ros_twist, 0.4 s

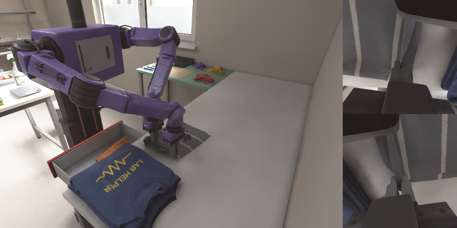R 533 -16 820, 0 0 -100, 25 97 0, 12. L 403 17 819, 0 1 -100, -25 -97 -1, 3. Base. Camera 843 -617 1416, -41 76 -50, 88 48 0

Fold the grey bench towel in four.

right_twist: {linear: {x: 0.005, y: 0.045, z: 0.137}, angular: {x: 0.00, y: -0.01, z: -0.21}}
right_gripper: {position: 0.003}
left_twist: {linear: {x: 0.013, y: 0.068, z: 0.139}, angular: {x: -0.01, y: 0.01, z: -0.19}}
left_gripper: {position: 0.001}
cmd_vel: {linear: {x: 0.000, y: 0.000}, angular: {z: 0.000}}
